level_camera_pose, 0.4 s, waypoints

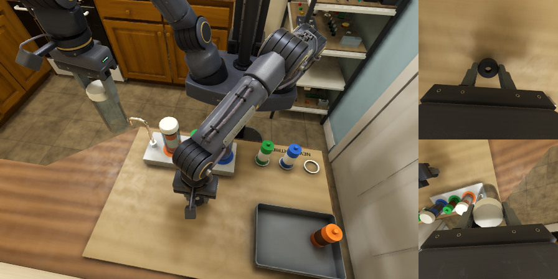R -249 344 375, 0 100 0, -94 0 33, 56. L -30 606 223, 0 100 0, -99 0 16, 42. Base. Camera 660, 1 81 58, 100 -1 0
R438586344500600500406500533056 L492652306500600500401500516042 B500500500

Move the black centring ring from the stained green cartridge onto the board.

R437586344500600500406500533046 L492659306500600500401500515032 B500499500
